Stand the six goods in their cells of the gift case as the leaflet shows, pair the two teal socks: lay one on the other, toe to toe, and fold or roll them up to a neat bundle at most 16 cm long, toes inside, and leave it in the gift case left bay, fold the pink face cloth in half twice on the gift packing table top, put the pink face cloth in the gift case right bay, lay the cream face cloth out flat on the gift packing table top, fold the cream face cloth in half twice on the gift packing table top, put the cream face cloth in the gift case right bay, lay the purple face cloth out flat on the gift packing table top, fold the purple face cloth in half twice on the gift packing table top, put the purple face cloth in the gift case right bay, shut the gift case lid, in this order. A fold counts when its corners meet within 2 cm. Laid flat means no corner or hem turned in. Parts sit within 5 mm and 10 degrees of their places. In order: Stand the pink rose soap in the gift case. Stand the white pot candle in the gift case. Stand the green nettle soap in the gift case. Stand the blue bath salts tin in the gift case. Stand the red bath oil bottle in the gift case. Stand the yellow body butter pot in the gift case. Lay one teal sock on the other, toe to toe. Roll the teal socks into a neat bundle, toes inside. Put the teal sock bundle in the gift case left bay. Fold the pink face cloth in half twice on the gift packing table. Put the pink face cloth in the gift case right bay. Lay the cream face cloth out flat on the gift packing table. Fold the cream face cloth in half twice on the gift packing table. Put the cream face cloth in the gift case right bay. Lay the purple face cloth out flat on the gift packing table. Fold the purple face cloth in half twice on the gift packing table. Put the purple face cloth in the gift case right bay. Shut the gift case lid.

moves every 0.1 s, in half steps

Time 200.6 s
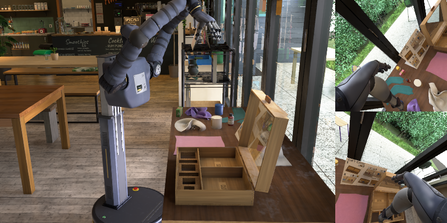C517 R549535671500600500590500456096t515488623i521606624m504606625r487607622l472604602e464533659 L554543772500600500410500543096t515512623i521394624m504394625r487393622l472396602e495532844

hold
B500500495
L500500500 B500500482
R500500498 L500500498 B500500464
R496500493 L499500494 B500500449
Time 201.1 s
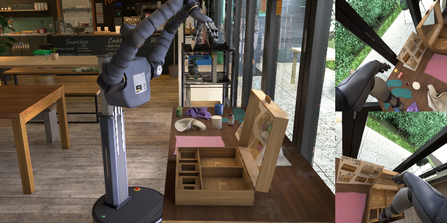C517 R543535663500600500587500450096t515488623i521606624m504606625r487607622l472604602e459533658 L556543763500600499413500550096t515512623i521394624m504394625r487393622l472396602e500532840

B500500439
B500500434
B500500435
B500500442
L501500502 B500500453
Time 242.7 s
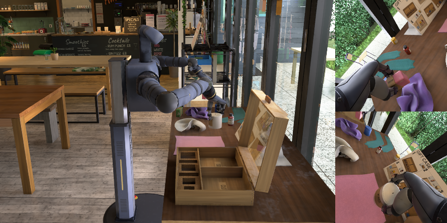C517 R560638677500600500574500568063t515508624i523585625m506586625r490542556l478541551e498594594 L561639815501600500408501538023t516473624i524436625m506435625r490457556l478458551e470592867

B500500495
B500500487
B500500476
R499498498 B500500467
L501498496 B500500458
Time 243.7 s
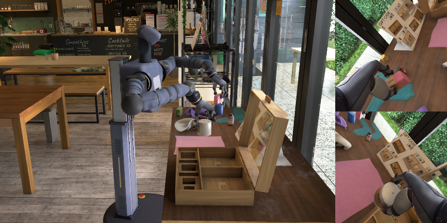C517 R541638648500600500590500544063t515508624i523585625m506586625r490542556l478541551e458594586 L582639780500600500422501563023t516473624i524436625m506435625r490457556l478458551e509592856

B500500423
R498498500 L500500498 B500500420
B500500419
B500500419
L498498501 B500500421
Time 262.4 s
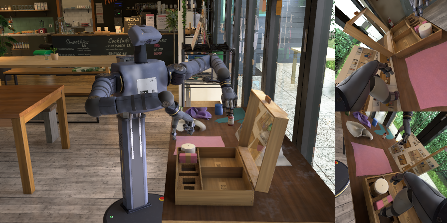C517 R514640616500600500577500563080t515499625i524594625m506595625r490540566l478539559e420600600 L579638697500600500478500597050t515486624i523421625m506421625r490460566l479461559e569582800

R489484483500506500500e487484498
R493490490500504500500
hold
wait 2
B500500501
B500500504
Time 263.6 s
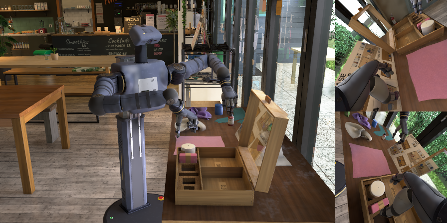C517 R520638618500600500575500566080t515499625i524594625m506595625r490540566l478539559e426598598 L581638705500600500472500596050t515486624i523421625m506421625r490460566l479461559e564582807

B500500535
B500500540
L501500502 B500500544
R501500502 B500500549
B500500553
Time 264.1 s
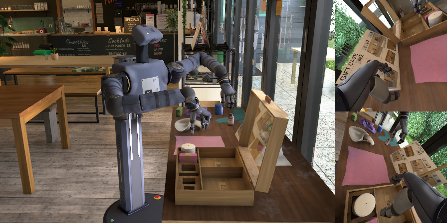C517 R537638630500600500564500577080t515499625i524594625m506595625r490540566l478539559e447598596 L583638725500600500457500590050t515486624i523421625m506421625r490460566l479461559e550581824

B500500557
B500500560
B500500564
B500500567
R501498502 B500500571
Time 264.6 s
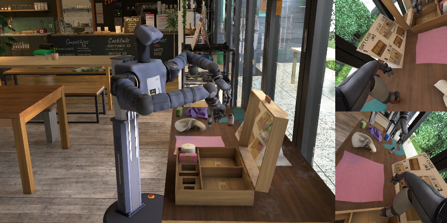C517 R555638649500600500546500589080t515499625i524594625m506595625r490540566l478539559e477598598 L580638752500600500439500579050t515486624i523421625m506421625r490460566l479461559e525581844

L499498502 B500500574
B500500576
B500500578
B500500580
B500500582
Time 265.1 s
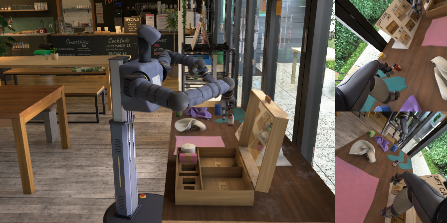C517 R573638682500600500519500598080t515499625i524594625m506595625r490540566l478539559e514598610 L568638787500600500419500559050t515486624i523421625m506421625r490460566l479461559e488581859

R500500500 B500500584
B500500585
B500500586
B500500587
B500500587
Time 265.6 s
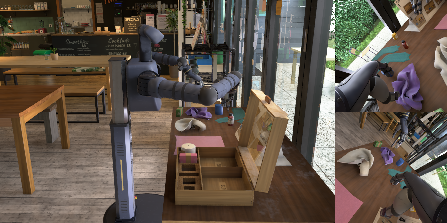C517 R582638727500600500484500599080t515499625i524594625m506595625r490540566l478539559e548598636 L540638824500600500404500527050t515486624i523421625m506421625r490460566l479461559e445581864

B500500587
B500500586
B500500586
B500500585
B500500584
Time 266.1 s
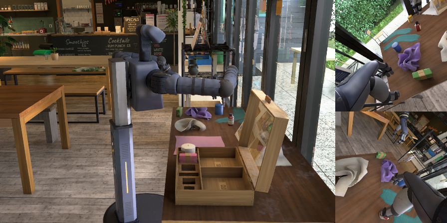C517 R575638768500600500453500588080t515499625i524594625m506595625r490540566l478539559e573598671 L505638847500600500400500495050t515486624i523421625m506421625r490460566l479461559e401581854

B500500581
B500500579
B500500578
B500500576
B500500572
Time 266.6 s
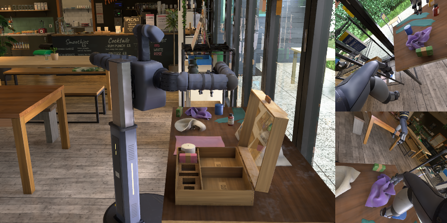C517 R560638799500600500431500573080t515499625i524594625m506595625r490540566l478539559e584598709 L471638856500600500405500468050t515486624i523421625m506421625r490460566l479461559e366581833

B500500569
L502500499 B500500566
B500500562
B500500558
R501500497 B500500555
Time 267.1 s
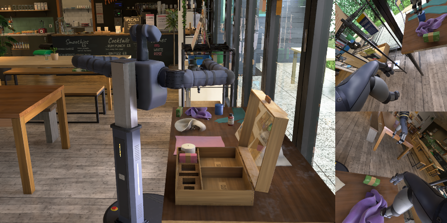C517 R537638826500600500414500551080t515499625i524594625m506595625r490540566l478539559e584598742 L436638856500600500417500444050t515486624i523421625m506421625r490460566l479461559e343581809

B500500551
B500500546
B500500541
B500500537
R502500500 L502500500 B500500533
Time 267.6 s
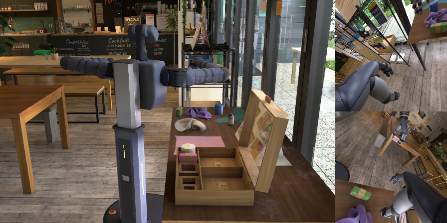C517 R519638838500600500407500536080t515499625i524594625m506595625r490540566l478539559e580598764 L414638852500600500428500431050t515486624i523421625m506421625r490460566l479461559e331581789

B500500528
B500500522
B500500517
R502500500 L502500500 B500500512
B500500507
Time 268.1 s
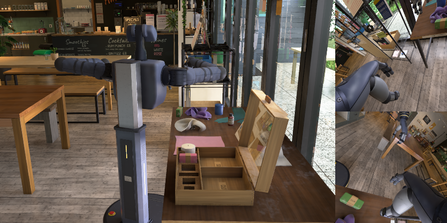C517 R510638843500600500404500529080t515499625i524594625m506595625r490540566l478539559e577598774 L405638848500600500433500425050t515486624i523421625m506421625r490460566l479461559e327581780

hold
L502498500
hold
hold
L500500500
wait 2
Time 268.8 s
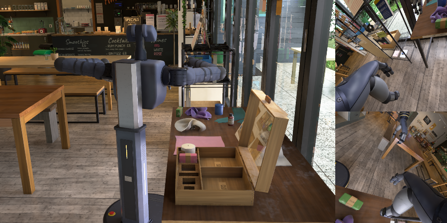C517 R510638843500600500404500528080t515499625i524594625m506595625r490540566l478539559e577598774 L404638848500600500434500425050t515486624i523421625m506421625r490460566l479461559e326582779

R510500499 L512500497500504500500t500499500i500501500m500501500
R520500496 L527502493500508500500
R534502494500502500500 L545502488500514500500
R545504492 L561504484500520500500
R555504489500502500500 L576504481500524500500
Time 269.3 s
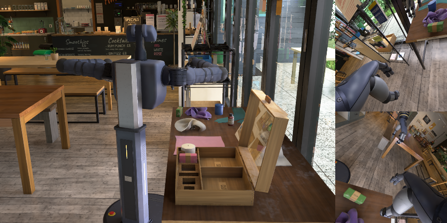C517 R516639842500600500404500529080t515499625i524594625m506595625r490540566l478539559e579599770 L413638846500600500427500432048t515485624i523422625m506422625r490460566l479461559e328585787

R563504488 L586506479500528500500
R567504488500504500500 L590506479500530500500
R567502488e522496463 L590506477500530500500
R565502488500502500500 L590504477500530500500
R565502488500502500500 L590504477500530500500e563546587
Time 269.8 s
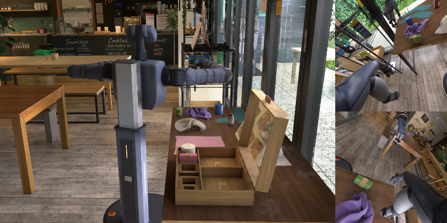C517 R534639839500600501405499531080t515499625i524594625m506595625r490540566l478539559e585599761 L437640839500600500411500455048t515485624i523422625m506422625r490460566l479461559e338600810

R565504488 L590506479500530500500e571542582
R567504488498504498500 L590506477500528500500
R565504488 L590506477500528500500
R565504488500502500500 L590506477500530498500
R565504488500502500500 L590506477500530498500
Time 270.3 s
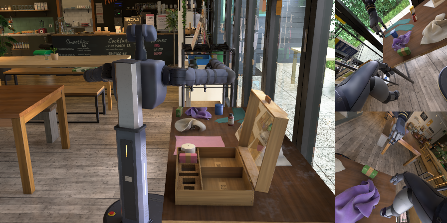C517 R552640836500600500406500534080t515499625i524594625m506595625r490540566l478539559e588600754 L462642833500600500402500481048t515485624i523422625m506422625r490460566l479461559e360611830

R567504488500504500500 L590506477502530500500
R565502488 L590504477502530500500
R565504486500502500500 L590504477500528500500
R565504488500502498500e504494487 L590504477500528498500e594504531
R565506488500502498500e505492489 L588506477500530498500e593504523
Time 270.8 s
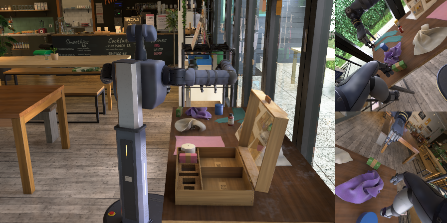C517 R570642832500600500407500536080t515499625i524594625m506595625r490540566l478539559e590600749 L487643827499600500400499509048t515485624i523422625m506422625r490460566l479461559e387616841

R561516488500502500500 L588508479500528498500
R557526489500502500500 L588516479500526498500
R549540490 L581534484500520500500
R539550491 L567552490500512500500
R528548495 L550556496
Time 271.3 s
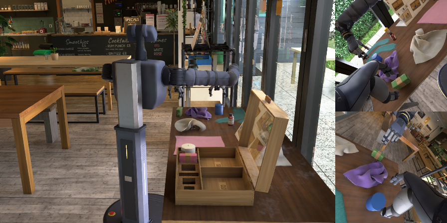C517 R584650829500600500407500537080t515499625i524594625m506595625r490540566l478539559e590602748 L509651822499600499404499530048t515485624i523422625m506422625r490460566l479461559e410620843

R518538498 L536550500
R512528499 L522536499
R508518497 L514522498
L506510499
hold
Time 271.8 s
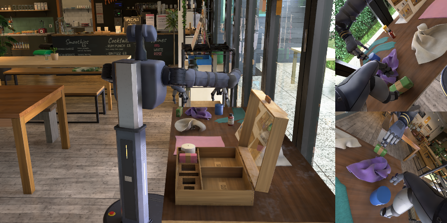C517 R588657829500600500407500537080t515499625i524594625m506595625r490540566l478539559e590605748 L515659822500600500405500530048t515485624i523422625m506422625r490460566l479461559e415624841

hold
L498500500
R500500500
hold
R500504500t500501500m500499500 L500504500t500497500i500501500m500501500
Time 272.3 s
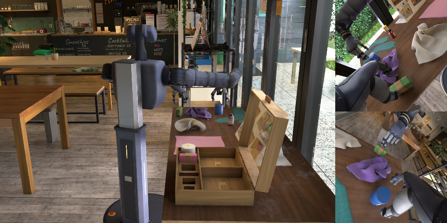C517 R588657829500600500407500537080t515499625i524594625m506595625r490540566l478539559e590605748 L515659822500600500404500530048t515485624i523422625m506422625r490460566l479461559e415624841

R498510500t500506500i500497500m500497500r500500499l500500499 L500512500t501490499i500504500m500504500r500500499l500500499
R496520500t500503500r500500501l501500500 L500526500500498500500t500497500i500501500m500501500r500499500l500500501
R496530499t500503500r499500500 L498538500t501490498i500506499m500505499r500500498l500500499
R498536498t500509500i500495500m500494500r500500498l500501499 L498544500500498500500t500503500i500501500m500501500r500500501l500500501
R498536498t500503500i500498500m500498500r499500500l500501500e498508502 L498542500
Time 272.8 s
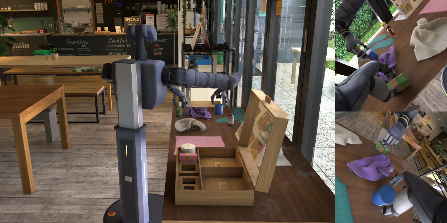C517 R587664828500600500407500537068t515507625i524589625m506589625r490540565l479539559e589608748 L515668822500600499404500528036t516477624i523426625m506426625r490460565l478461559e414628839

R496530499t500508500i500496500m500496500r500500499l500500499 L498536498502498500500m500499501
R498520498t499495500i500502500m500502500r500500502l500500501 L498524500
R498510500 L500512498500498498500
R500504500i500502500r500500501 L500504500
hold
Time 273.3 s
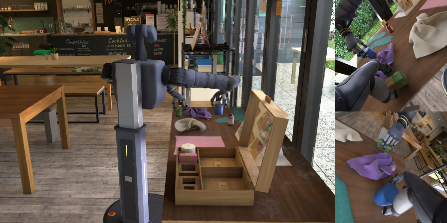C517 R586668828500600500407500537072t515504625i524590625m506590625r490540566l478539559e589609749 L515673822500600500404500527041t515481624i523425625m506425626r490460566l478461560e413631838

hold
L500500500
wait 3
L500500500
hold
hold
Rt500507500i500492500m500492500 Lt500492500i500508500m500509500
Rt500510500i500488500m500488500 Lt500488500i500512500m500512500
Rt500510500i500488500m500488500 Li500512500m500513500
Rt500508500i500495500m500495500 Lt500491500i500505500m500506499
